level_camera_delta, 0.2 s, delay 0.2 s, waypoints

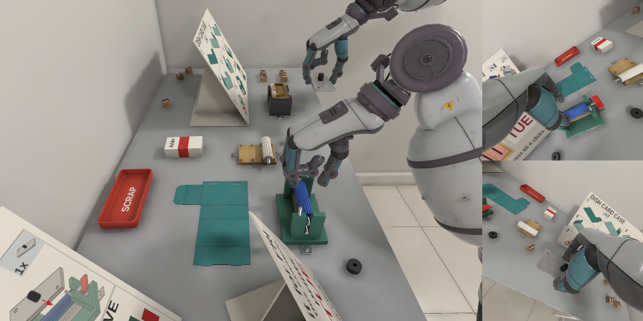R 231 329 792, 0 100 0, -100 0 0, 32, tips 22 22 153, 22 92 154, 9 56 78. L 124 355 387, 1 100 0, 100 -1 6, 19, tips 21 -31 153, 23 -86 155, 9 -55 93. Camera 482, 0 63 78, 100 1 0

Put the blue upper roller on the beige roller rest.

R500500501500500500484t501520496i503479496m500500500 L500550512500500500500t500500500i500500500m500501500
